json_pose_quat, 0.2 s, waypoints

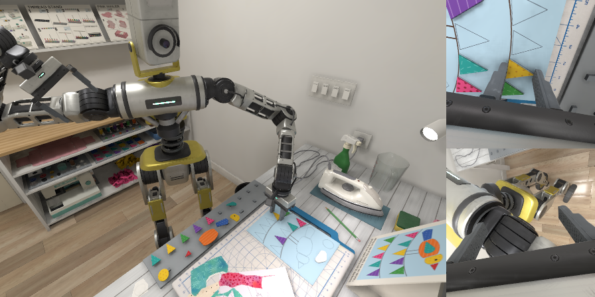R 127 -242 1264, -8 55 -83, 48 -71 -52, 110. L 335 359 793, 0 0 -100, -94 -33 0, 39. Base. Camera 832 -7 1489, -81 24 -54, 29 96 -2
{"right": {"position": [0.127, -0.242, 1.264], "rotation": [0.287, -0.924, -0.249, -0.032], "gripper": 0.110}, "left": {"position": [0.335, 0.359, 0.793], "rotation": [0.001, 0.816, -0.579, 0.000], "gripper": 0.039}, "base": [0.000, 0.000, 0.000]}

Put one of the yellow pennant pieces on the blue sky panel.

{"left": {"position": [0.335, 0.359, 0.792], "gripper": 0.054}}
